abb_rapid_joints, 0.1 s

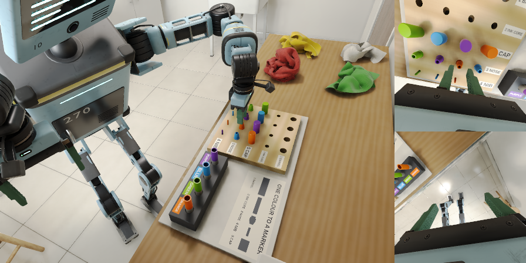R joints 150 42 -89 104 -65 104 -115, 460 -196 290, 0 0 -100, 0 -100 0, 110. L joints 138 72 -108 112 93 -85 63, 461 392 84, 1 0 -100, 41 -91 0, 31. Torso joints 335. Base. Camera 910 -143 702, -58 42 -70, 66 75 -9
T_ROB_R: MoveAbsJ [150.0,42.1,-89.1,104.0,-64.5,103.5,-114.9], vmax, fine, tool0;
T_ROB_R: g_MoveTo 110.0;
T_ROB_L: MoveAbsJ [138.0,72.2,-108.3,111.9,93.2,-85.4,62.8], vmax, fine, tool0;
T_ROB_L: g_MoveTo 30.6;
Set_torso [335.4];
Set_base [0.0,0.0,0.0];

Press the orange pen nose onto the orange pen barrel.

T_ROB_L: MoveAbsJ [137.6,72.6,-108.4,112.0,92.6,-85.1,62.6], vmax, fine, tool0;
